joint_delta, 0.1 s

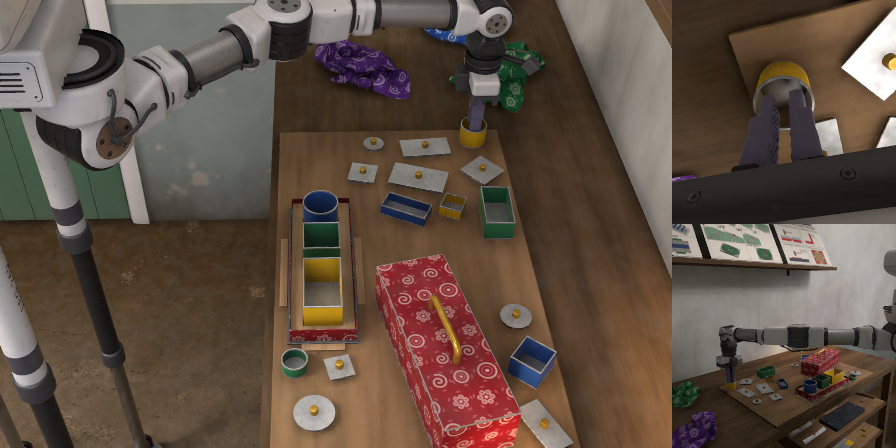R joints -50 90 100 42 83 84 8, 843 345 61, 0 0 -100, 1 -100 0, 10. Torso joints 664. Base. Camera 553 -949 1037, 2 72 -69, 100 -2 0

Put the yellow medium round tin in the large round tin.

R501496501497501497501512 B500500500
